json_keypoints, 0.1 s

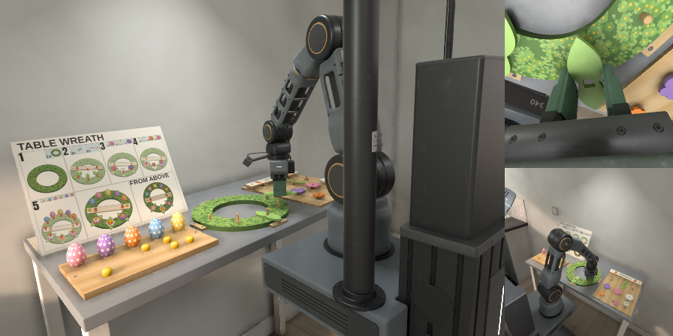R 391 -55 53, 0 0 -100, 75 -66 0, 31. Base. Camera -385 625 347, 78 -58 -21, -61 -79 -6
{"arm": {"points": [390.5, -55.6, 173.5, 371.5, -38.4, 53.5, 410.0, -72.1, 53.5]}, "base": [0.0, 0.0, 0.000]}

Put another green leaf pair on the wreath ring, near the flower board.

{"arm": {"points": [382.9, -38.2, 173.4, 365.7, -24.8, 53.6, 398.6, -51.1, 53.3]}}
